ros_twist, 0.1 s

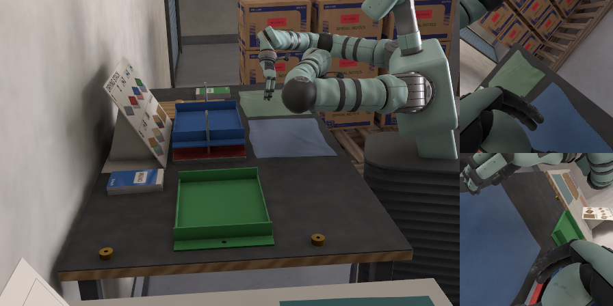R 553 -20 950, 18 6 -98, -33 94 0, 37, tips 12 15 104, 18 64 105, 4 64 105. L 392 4 924, 0 0 -100, -33 94 0, 37, tips 12 -15 104, 18 -64 106, 4 -64 105. Base. Camera 193 1610 1444, 27 -88 -39, -96 -28 -3

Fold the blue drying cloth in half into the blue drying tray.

right_twist: {linear: {x: 0.002, y: 0.166, z: -0.077}, angular: {x: -0.12, y: 0.34, z: 0.00}}
right_gripper: {position: 0.037}
right_thumb: {thumb_x: 0.000, thumb_y: 0.000, thumb_z: 0.000}
right_index: {index_x: 0.000, index_y: 0.000, index_z: 0.000}
right_middle: {middle_x: 0.000, middle_y: 0.000, middle_z: 0.000}
left_twist: {linear: {x: 0.004, y: 0.002, z: -0.041}, angular: {x: 0.00, y: 0.00, z: 0.00}}
left_gripper: {position: 0.038}
left_thumb: {thumb_x: 0.000, thumb_y: 0.000, thumb_z: 0.000}
left_index: {index_x: 0.000, index_y: 0.000, index_z: 0.000}
left_middle: {middle_x: 0.000, middle_y: 0.000, middle_z: 0.000}
cmd_vel: {linear: {x: 0.000, y: 0.000}, angular: {z: 0.00}}
